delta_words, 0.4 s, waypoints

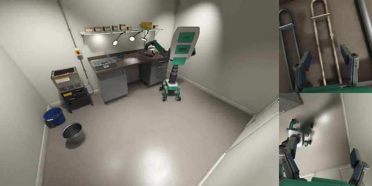R 1243 500 2527, 0 100 0, 100 0 1, 116. L 145 722 2741, -26 87 42, 86 1 51, 72. Base. Camera 1665, 0 61 79, 100 0 0

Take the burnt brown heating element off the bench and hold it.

R right 1 near 1 tipaway 0 L left 4 down 29 away 9 tipright 1 B500499500
